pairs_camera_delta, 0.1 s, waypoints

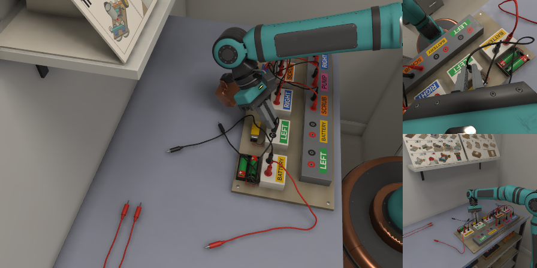R 186 -32 1004, 50 80 34, -64 60 -48, 11. Camera 852, 0 -63 -78

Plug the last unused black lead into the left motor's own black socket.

position x=+0 y=-1 z=+0 rotation rx=+0.2 ry=-0.2 rz=+0.1 grip=-11
